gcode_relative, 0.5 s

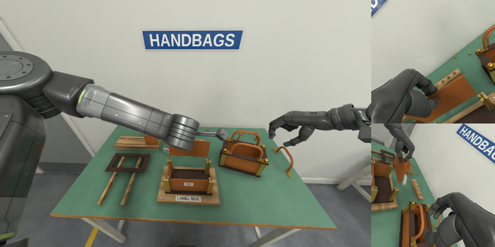R 418 -313 1102, 13 13 -98, 70 69 18, 31, tips 15 23 125, 24 70 126, 6 69 125, -10 40 66, -21 39 59. L 442 3 1043, 16 0 -99, -99 2 -16, 0, tips 15 -41 123, 24 -52 125, 6 -52 125, -10 -43 56, -22 -41 51. Base. Camera 95 0 1409, 79 4 -61, 4 -100 0

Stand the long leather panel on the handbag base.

T1 G91 G1 X0.3 Y0.6 Z0.0
T2 G91 G1 X-0.5 Y-1.2 Z-2.7
